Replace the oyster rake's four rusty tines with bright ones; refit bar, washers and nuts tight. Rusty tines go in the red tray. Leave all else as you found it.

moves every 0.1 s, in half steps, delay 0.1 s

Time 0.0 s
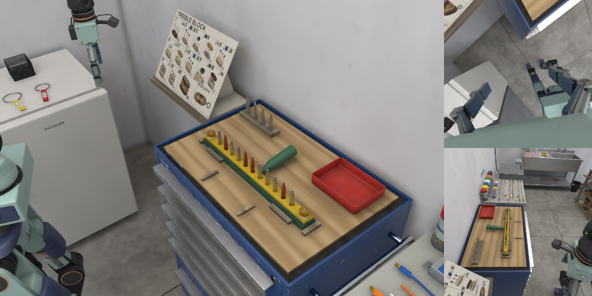C538 R393660551500600500524500403138e337571486

hold
B501499501
B503495504
B507490509
B511485513
B514481517
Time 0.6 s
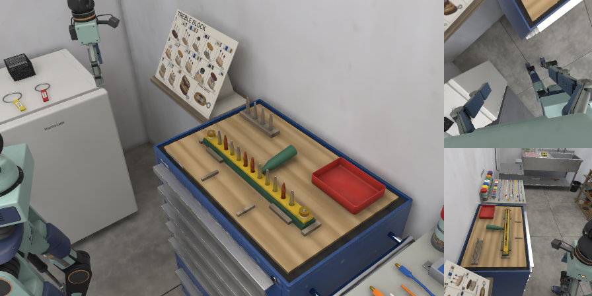C538 R394660550500600500526500403138e339571484

B516477521
B519473524
B522470527
B524468529
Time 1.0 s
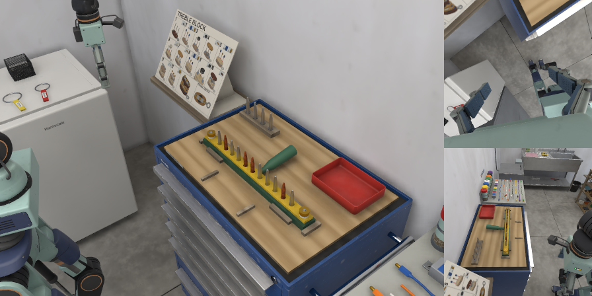C538 R399660546500600500532500405138e350571476

B525466531
B526464532
B527463533
B527464533
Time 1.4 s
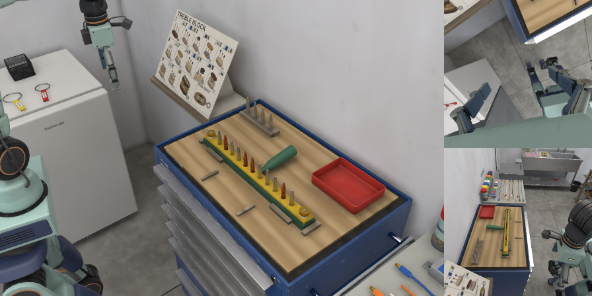C538 R407660542500600500541500409138e365571467

B527464533
B525466531
B524467530
B522469528
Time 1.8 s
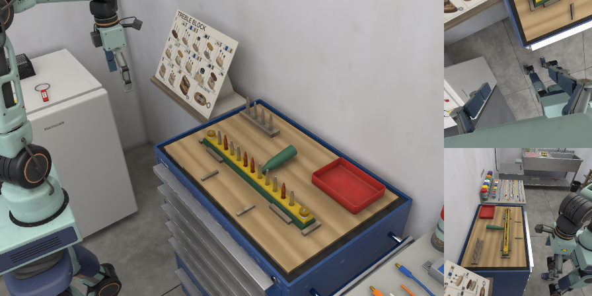C538 R414660538500600500549500413138e376571461

B520472525
B518476522
B515480518
B511484514
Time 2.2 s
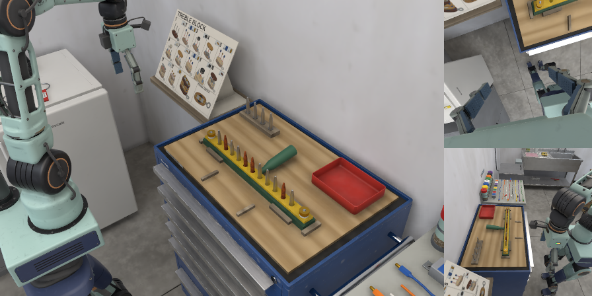C538 R421660536499600500556500417138e391571455

B508489510
B505494506
hold
hold
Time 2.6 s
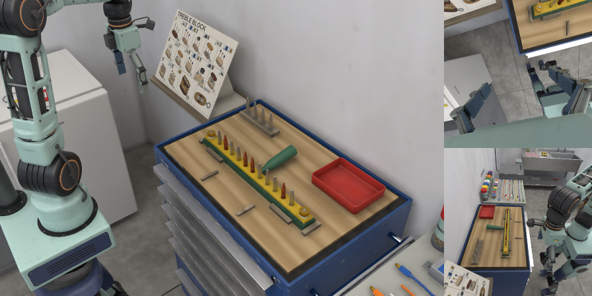C538 R423660535499600500558500419138e394571454

hold
hold
hold
R507504501500510500460
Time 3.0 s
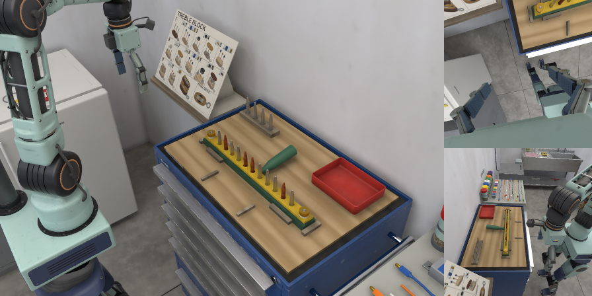C538 R423660535499600500558500419138e394571454

R515508499500524500460
R533516499500544500460
R547524499500562500460
R559530497500580500460
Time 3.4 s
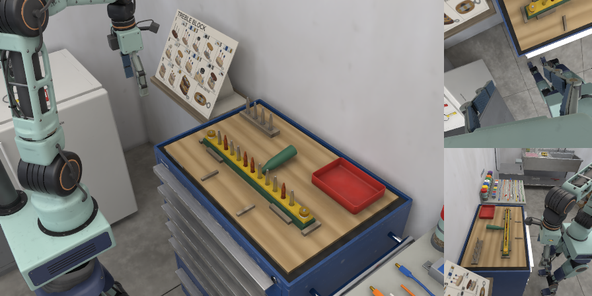C538 R426662535500600500542500409115e395572456

R566534498500592500460
R571536498500598500460
R571538498500598500463
R571538498501600497500
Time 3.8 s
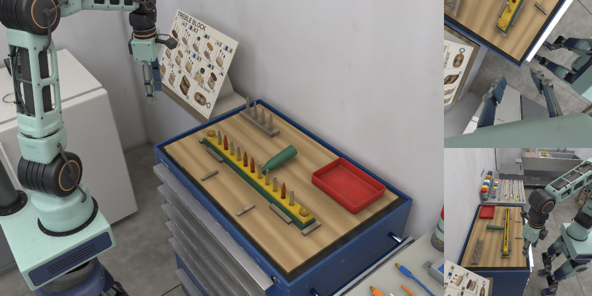C538 R442670535499600500469499405050e400574464

R571536498501600497500
R568536497500598500500
R571536498500598500500
R571536498499598498500
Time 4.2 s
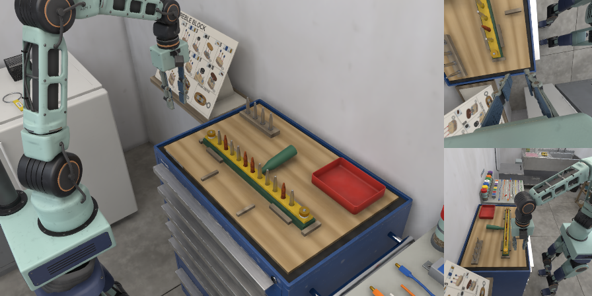C538 R457678534499600500413499451035e406578472

R569536499501598497500
R563534497501592497500
R559532497500584500500
R547528499500568500500
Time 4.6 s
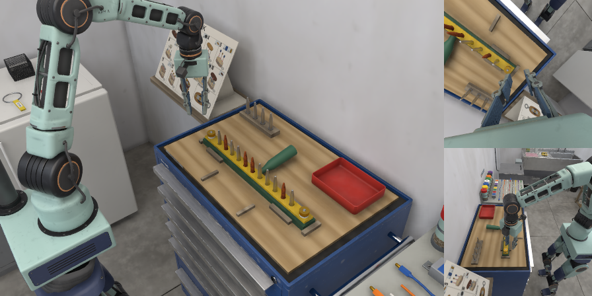C538 R472686533500600500402500520035e411584481

R533524499501554497500
R518516500501536497500
R506510499500522500500
R502506499500510500500
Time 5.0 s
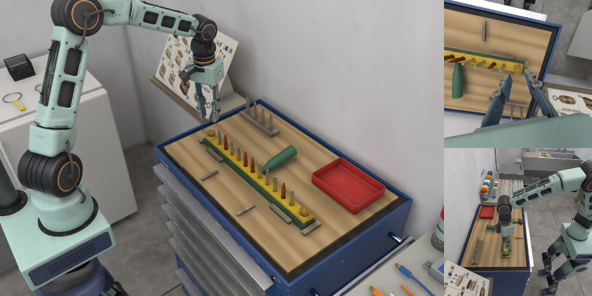C538 R478690533500600500414500551035e413586485

hold
R500498500
hold
R500502500
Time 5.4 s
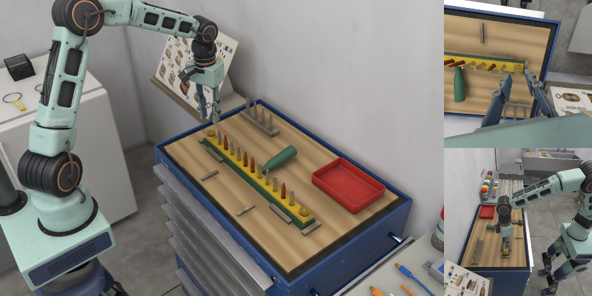C538 R478691533500600500417500555035e413586485

R500512500
R500522500
R501536502
R500546500
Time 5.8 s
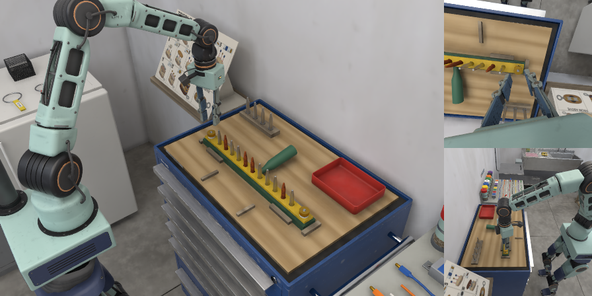C538 R478694533500600500417500555035e414587486

R500550500
R500546500
R498534501
R498522501
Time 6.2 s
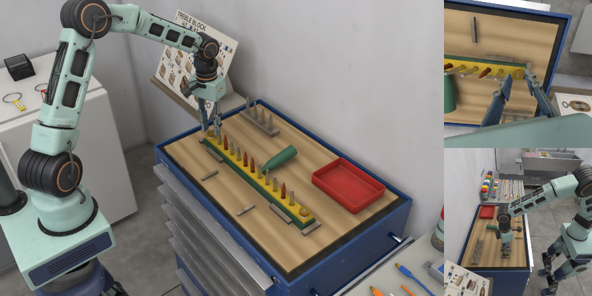C538 R478704533500600500417500555035e416590489

R500510500
hold
hold
R500500500500500500465
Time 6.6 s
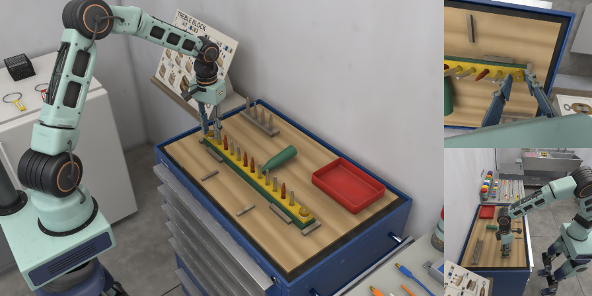C538 R478706533500600500417500555035e416591490

hold
hold
hold
hold
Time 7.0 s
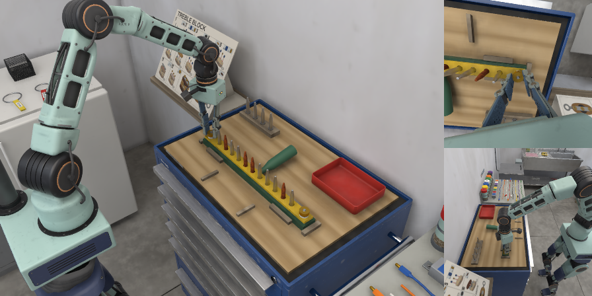C538 R478706533500600500416500555025e416591490

hold
hold
hold
R500498500500452500500
R500498500500402500500
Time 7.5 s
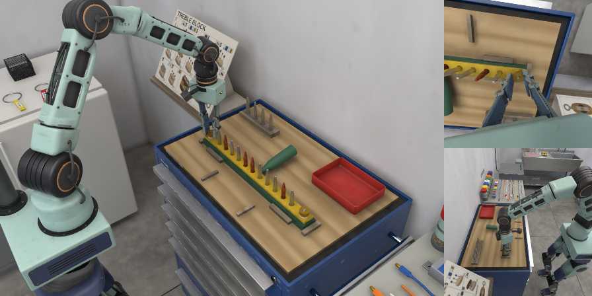C538 R478706533500600500415500552025e416591490

R500498500502380499500
R502498499502380499500
R503498501502380499500
R503498501502382499500
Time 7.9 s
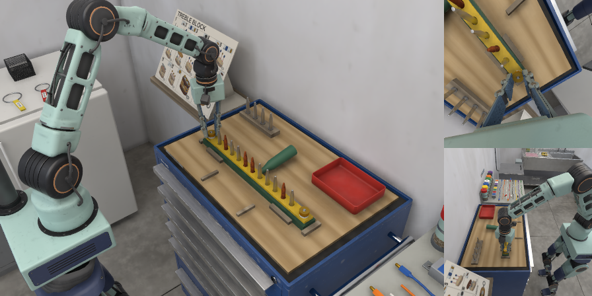C538 R478706533500600500409500457025e422589485

R503498501502380499500
R503498501502380499500
R503498501502380499500
R503496501502380499500
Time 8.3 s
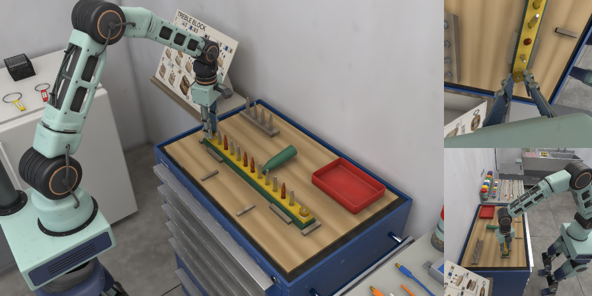C538 R478706533500600500466500406025e425589482

R503496501502380499500
R503496501502382499500
R504496500502382499500
R504496500502380499500
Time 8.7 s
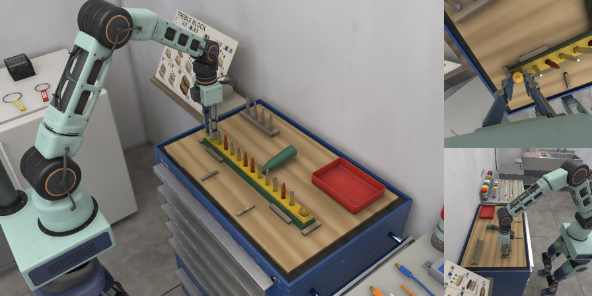C538 R478706533500600499552500415025e430589477

R504496500502380499500
R504496500502380499500
R504496500502382499500
R504496500502382499500
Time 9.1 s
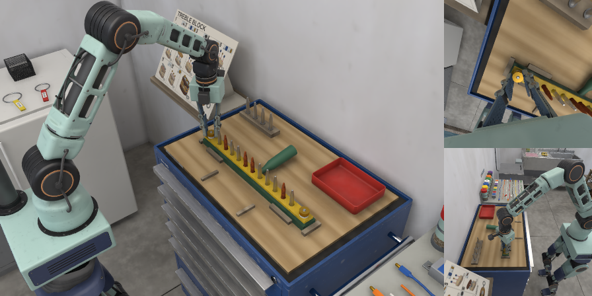C538 R478706533500600499599500488025e435590473

R504496500500380500500
R504496500500380500500
R504496500502382499500
R504494500502382499500
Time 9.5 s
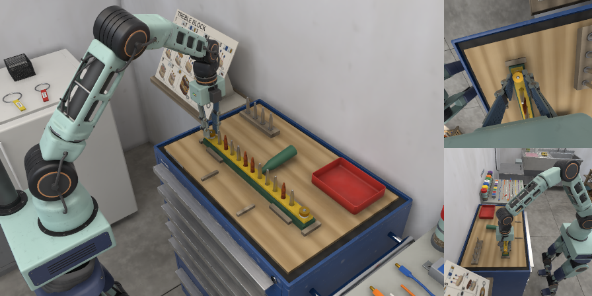C538 R478707533500600500564501577025e441592467

R504494500500380500500
R504494500501380497500
R504494498501380497500e530516471
R506494499501390497500
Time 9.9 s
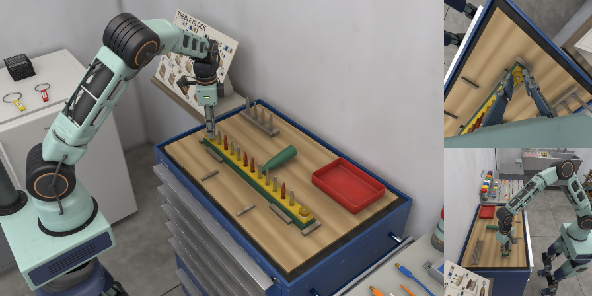C538 R477707533500600500491500600025e445594464

R506494499500432500500
R506494499500474500500
hold
hold
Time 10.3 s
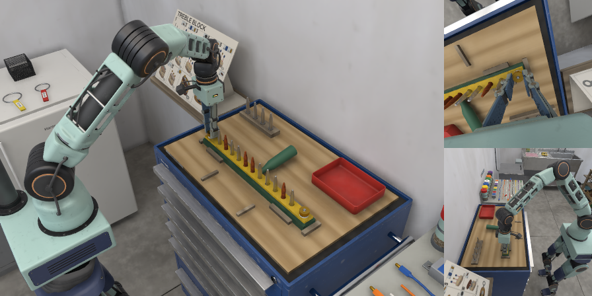C538 R477707534499600499450500587025e450597460

R504494498501502497510
R504494498501502497509
hold
hold
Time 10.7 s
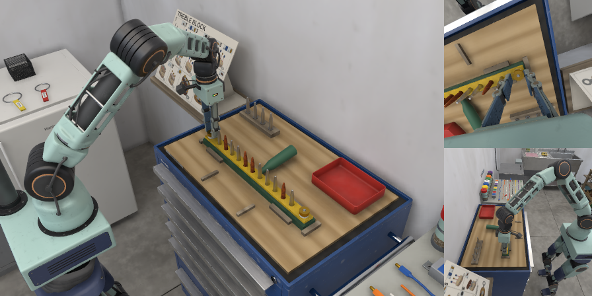C538 R478706533501600500450500587034e449596460

R500502500501508502500
R498502501501550502500
R497502499500596500500
R495500503500616500500
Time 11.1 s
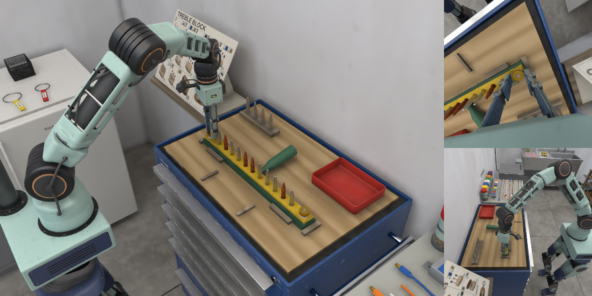C538 R478706533500600500474500597034e449596461

R498498501501618502500
R500500500501620502500
R500500500500620500500
R498500501498620501500
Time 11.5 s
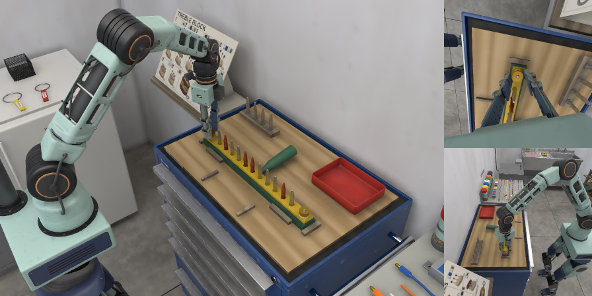C538 R478706533500600500559500581034e442592466

R500500500500618500500
R500500500500620500500
R500500500501620502500
R500500500501618502500
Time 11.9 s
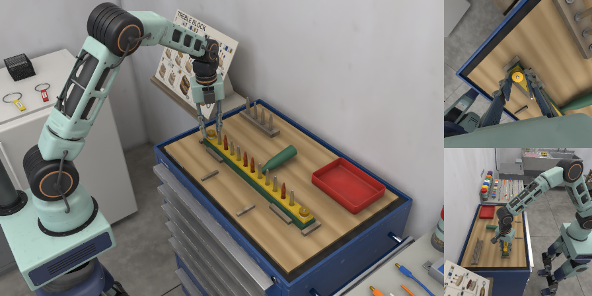C538 R478706533500600500600500504034e436590471

R500500500500618500500
R500500500500618500500
R500500500500620500500
R500500500500620500500
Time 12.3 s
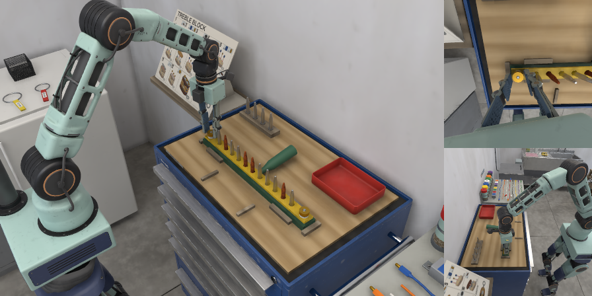C538 R478706533500600500566500425034e431589475

R500500500500618500500
R500500500500620500500
R500500500501620502500
R500500500501618502500
